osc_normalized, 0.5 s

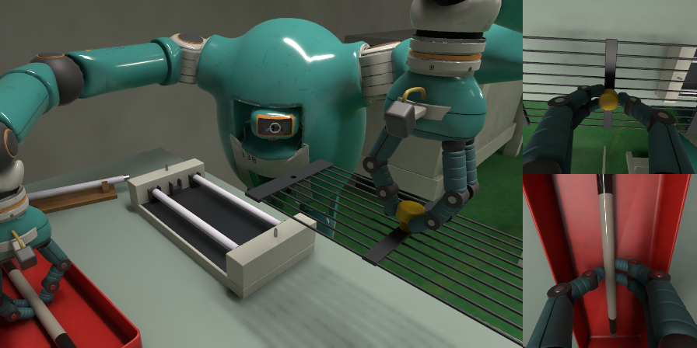R 644 -157 21, 0 0 -100, 94 -34 0, 10, tips 0 -14 144, 12 13 146, -12 13 146. L 507 305 203, 1 0 -100, -41 -91 0, 17, tips 0 18 145, 12 -15 146, -12 -17 146. Base. Camera 874 281 406, -83 -34 -44, -38 93 1

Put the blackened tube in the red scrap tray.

[0.000, 0.000, 0.000, 0.000, 0.000, 0.000, 0.62, 0.000, -0.115, 0.028, 0.000, 0.098, 0.021, 0.000, 0.098, 0.021, 0.000, 0.000, 0.000, 0.000, 0.000, 0.000, 0.97, 0.000, 0.000, 0.000, 0.000, 0.000, 0.000, 0.000, 0.000, 0.000, 0.000, 0.000, 0.000]
